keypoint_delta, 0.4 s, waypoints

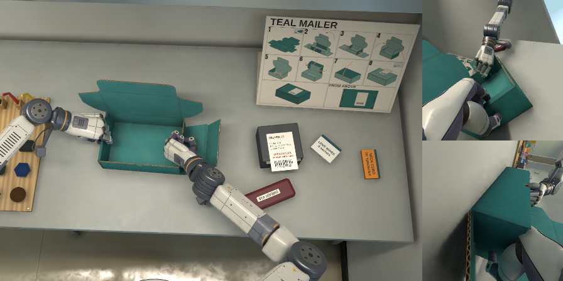R -86 1343 504, 12 47 87, -99 2 13, 0, tips 16 35 106, 19 50 108, 6 45 63, -10 43 57, -22 41 52. L -312 1331 481, 29 96 0, -95 29 9, 3, tips 16 -33 123, 16 -57 124, 6 -46 60, -11 -43 56, -22 -42 51. Base. Camera 2201, 0 94 34, 100 0 0

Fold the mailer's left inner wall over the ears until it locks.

R504519501498493503498493503t502505498i501496497m500500501r500500500l500500500 L511503504482503495474509496t500496499i500502499m500501503r500500501l501501501 B500500500
